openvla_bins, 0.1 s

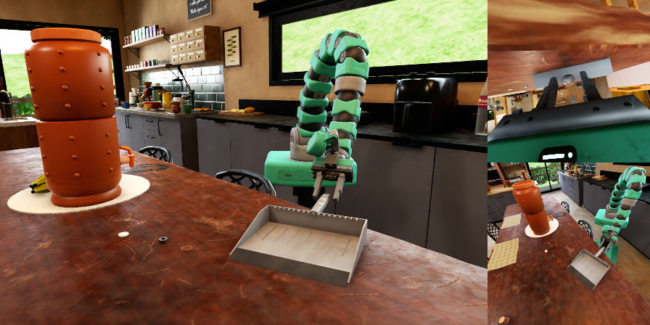R 220 90 923, -35 73 -58, 89 8 -45, 43. Camera 349, -2 -98 -22

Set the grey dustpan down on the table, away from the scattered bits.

128 128 128 128 128 128 118
